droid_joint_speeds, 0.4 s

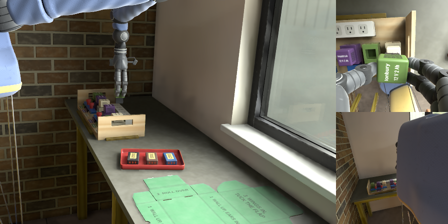R joints 110 46 -118 125 -72 4 -73, 616 -245 1082, -1 0 -100, -52 -86 1, 48, tips 0 -35 176, 15 35 178, -15 35 178. Torso joints 843. Base. Camera -558 -1624 1518, 71 64 -28, 68 -73 6

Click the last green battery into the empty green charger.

[-0.16, -0.28, 0.05, -0.16, 0.08, -0.05, 0.79, 0.78, 0.000, 0.000, 0.000, 0.000, 0.000, 0.000, 0.000, 0.000, 0.000, -0.004, 0.000, 0.000, 0.000]
